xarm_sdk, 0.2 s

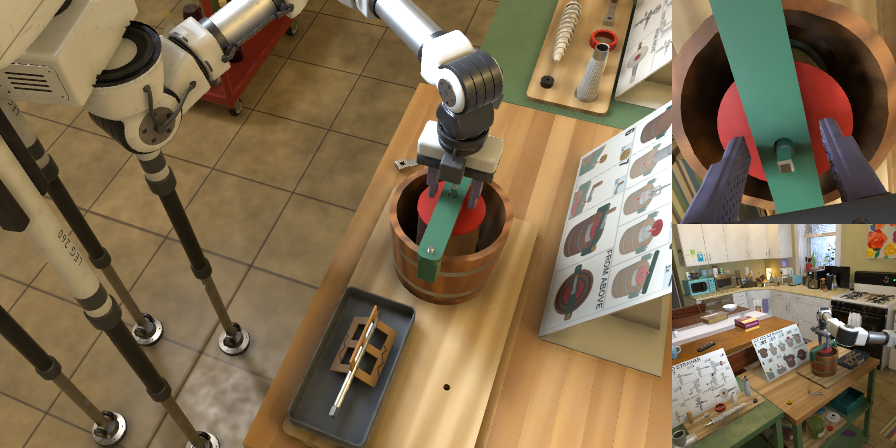R 713 12 208, 0 0 -100, 98 -22 0, 52. Camera 687 -621 987, -15 57 -81, 98 18 -5
arm.set_servo_cartesian([712.6, 12.4, 208.3, -180.0, -0.1, 77.3])
arm.set_gripper_position(398)

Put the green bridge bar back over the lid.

arm.set_servo_cartesian([712.7, 12.5, 208.2, -180.1, 0.0, 77.3])
arm.set_gripper_position(447)
